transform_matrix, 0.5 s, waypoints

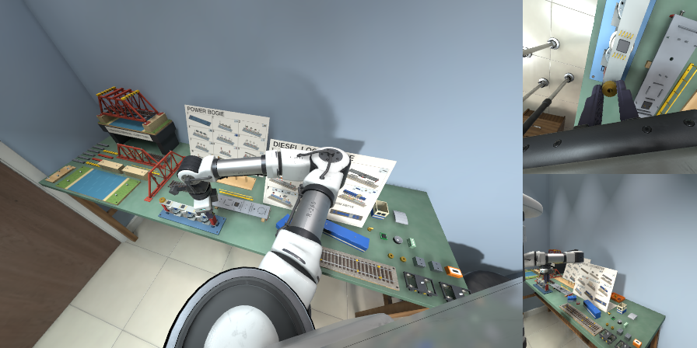R 621 88 101, -1 -1 -100, 100 -2 -1, 21. Base. Camera 247 -19 674, 66 -16 -73, -23 -97 0
matrix: 0.016 1.000 -0.007 0.621 1.000 -0.016 -0.006 0.088 -0.006 -0.006 -1.000 0.101; gripper: 0.021
base: 0.000 0.000 0.000

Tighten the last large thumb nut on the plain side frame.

matrix: 0.941 0.339 -0.006 0.621 0.339 -0.941 -0.003 0.088 -0.006 0.001 -1.000 0.101; gripper: 0.016
